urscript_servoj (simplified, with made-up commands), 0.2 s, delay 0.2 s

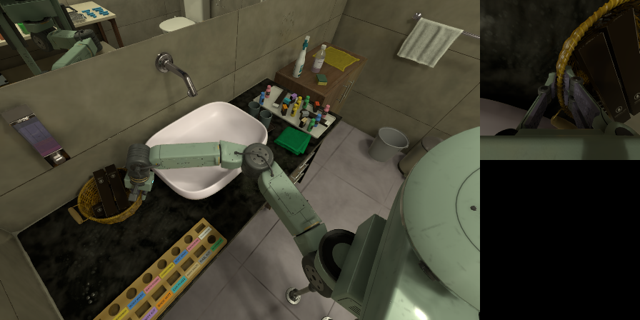R joints 26 102 -93 71 -80 77 -80, 889 142 87, 21 15 -97, 79 56 25, 11. Torso joints 618. Base. Camera 377 284 864, 32 -53 -78, -80 -59 7
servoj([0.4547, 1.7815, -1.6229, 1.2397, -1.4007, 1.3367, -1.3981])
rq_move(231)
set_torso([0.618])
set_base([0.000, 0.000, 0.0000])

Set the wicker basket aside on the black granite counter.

servoj([0.4636, 1.7440, -1.6493, 1.2659, -1.4327, 1.2893, -1.3834])
rq_move(254)
set_base([0.000, 0.000, -0.0001])
